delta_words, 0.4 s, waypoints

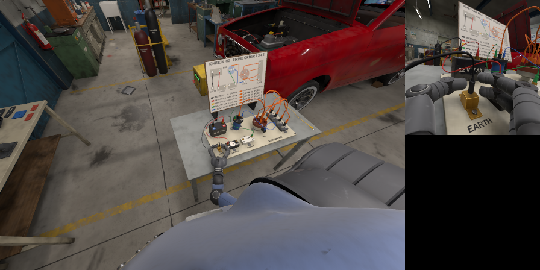R 124 835 558, 10 -8 99, 99 -9 -11, 21, tips 0 -22 159, 15 18 159, -15 24 160. Base. Camera 1723, 0 79 62, 100 0 0

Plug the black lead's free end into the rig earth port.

R right 0 tipaway 0 close 9t500506500i500496501m500491500 B500500500
